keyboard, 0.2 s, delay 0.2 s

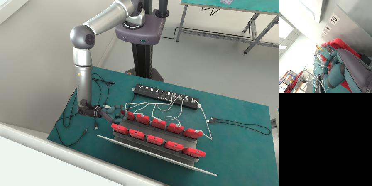R -94 600 208, 93 -5 38, 37 -5 -93, 0, tips 19 37 105, 18 56 110, 6 45 63, -10 43 56, -22 41 51. Base. Camera 754, -5 89 45, 100 6 0

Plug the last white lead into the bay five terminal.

> d1 f1 i1 q3 j3
